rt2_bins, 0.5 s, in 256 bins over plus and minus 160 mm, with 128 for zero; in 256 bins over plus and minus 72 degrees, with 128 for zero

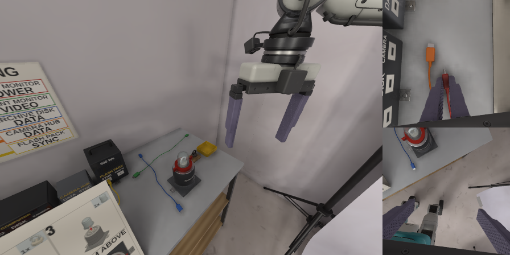R 387 -211 1210, 0 0 -100, 0 -100 0, 128. L 389 505 817, 19 -19 -96, -70 -72 0, 12. Base. Camera 159 -14 1393, 85 -13 -51, -16 -99 0

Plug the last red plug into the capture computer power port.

0 128 128 128 128 128 128 0 120 148 164 128 128 161 255 128 128 128
